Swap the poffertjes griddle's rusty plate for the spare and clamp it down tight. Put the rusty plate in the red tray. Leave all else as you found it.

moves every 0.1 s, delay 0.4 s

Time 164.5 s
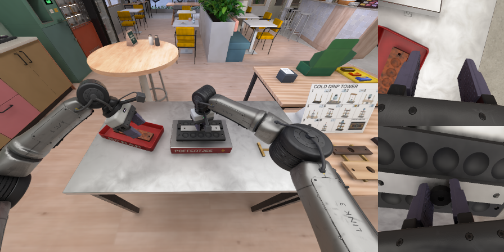C549 R514621352500600500403500477026e570573292 L452595327545589500501500400054e379583270 E500549

R500500500500554500500
R500501500500555500500
R500501500500555500500
R500501500500555500500
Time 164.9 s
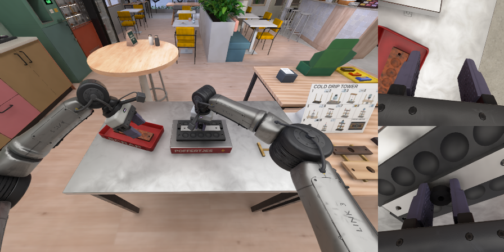C549 R514621352500600500414500550026e570572292 L451595327545589500501500400054e379583270 E500549

R500501500500555500500
R500501500500555500500
R500501500500555500500
R500501500500555500500
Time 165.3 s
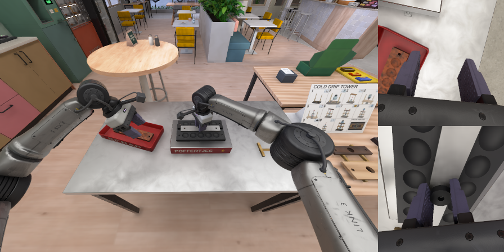C549 R514622352500600500478500597026e570572292 L452595327545589500501500400054e379583270 E500549

R500501500500555500500
R500501500500555500500
R500501500500555500500
R500501500500554500500
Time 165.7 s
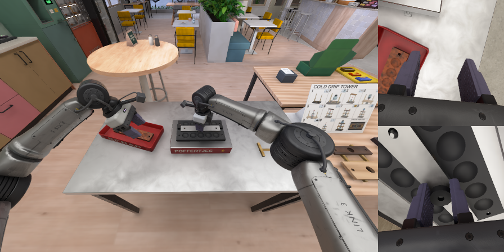C549 R514622352500600500556500583026e570572292 L452595327545589500501500400054e379583270 E500549

R500501500500554500500
R500501500500555500500e499496500
R500501500500555500500
R500501500500555500500
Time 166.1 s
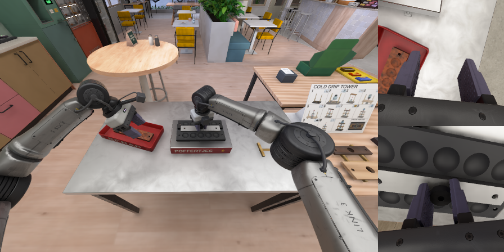C549 R514622352500600500599500516026e570572292 L452595327545589500501500400054e379583270 E500549

R500501500500555500500
R500501500500555500500
R500501500500554500500
R500501500500554500500
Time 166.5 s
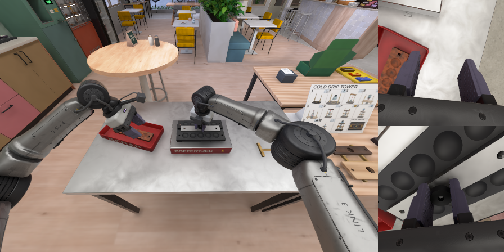C549 R514622352500600500579500439026e569571292 L452596327545589500501500400054e379584270 E500549

R500501500500547500500
R500501500500536500500
R500501500500521500500
R500501500500508500500
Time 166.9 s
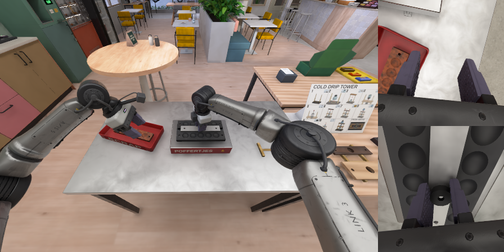C549 R514622352500600500510500400026e569570292 L452596327545589500501500400054e379583270 E500549

hold
R500501500500500500500
R500501500500500500511
hold
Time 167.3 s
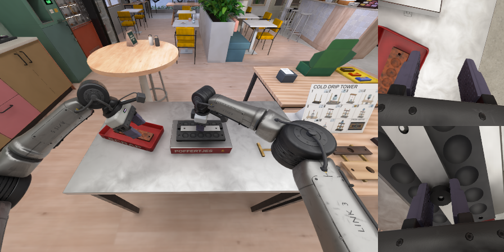C549 R514622352500600500475500403026e569570292 L452596327545589500501500400054e379583270 E500549

hold
hold
R500500500500499500500
R500499500500489500500
R500499500500477500500
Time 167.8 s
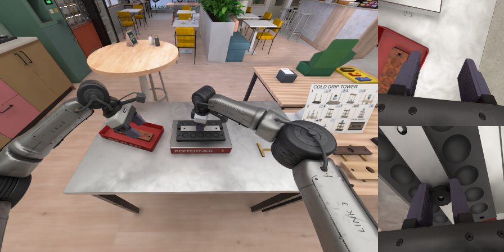C549 R514622352500600500474500403035e569570292 L452596327545589500501500400054e379583270 E500549

R500500500500463500500
R500500500500452500500
R500500500500447500500
R500500500500445500500
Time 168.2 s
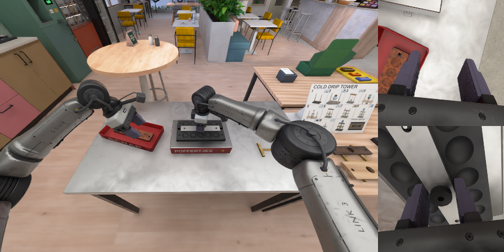C549 R514622352500600500491500400037e569570292 L452595327545589500501500400054e379583270 E500549

R500500500500445500500
R500500500500446500500
R500500500500446500500
R500500500500445500500
